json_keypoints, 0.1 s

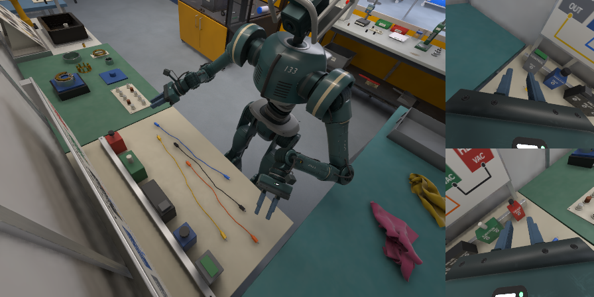R 491 -340 229, 80 -36 -48, -47 -88 -12, 30. L 476 327 211, 80 35 -49, 45 -89 10, 30. Base. Camera 784 366 855, -47 -40 -79, -74 67 10
{"right": {"points": [394.6, -296.9, 286.4, 502.2, -318.3, 231.7, 478.9, -362.0, 225.7]}, "left": {"points": [379.9, 285.3, 269.5, 487.1, 305.0, 213.4, 464.8, 349.4, 208.5]}, "base": [0.0, 0.0, 0.000]}

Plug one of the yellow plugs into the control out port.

{"right": {"points": [392.8, -298.6, 281.6, 499.3, -321.9, 225.6, 475.1, -365.2, 220.0]}, "left": {"points": [384.0, 279.8, 265.5, 490.7, 302.3, 209.4, 467.2, 346.1, 204.5]}}
